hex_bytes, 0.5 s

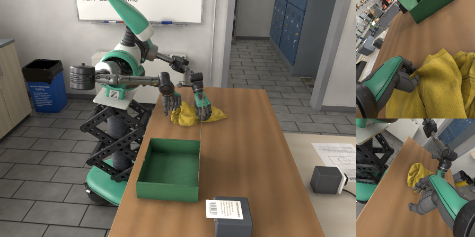R -44 667 1255, -1 100 0, 26 0 97, 40, tips 15 19 125, 21 74 125, 4 74 125, -13 74 122, -28 77 110. L 121 782 1390, 1 100 0, -31 0 95, 2, tips 17 -47 117, 20 -63 123, 4 -65 123, -13 -69 122, -28 -71 109. Base. Camera 1597, 0 49 87, 100 -1 0

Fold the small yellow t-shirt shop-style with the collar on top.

7FC7FF7FA8008008009518008008008008008008008008008008008008008008007FC824803800800800FFF7F685B8468057F68147F582280C80084B8017FD852801800800800
